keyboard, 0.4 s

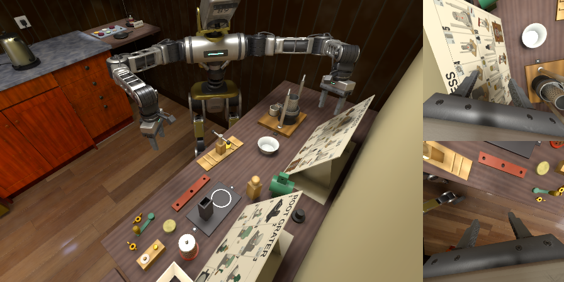R -230 600 589, 0 100 0, -17 0 -98, 63. L 463 553 707, -4 98 -22, -40 18 90, 68. Base. Camera 846, -3 72 70, 100 4 0

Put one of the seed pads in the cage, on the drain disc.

L> d91 r21 w54 k5 q19 j6
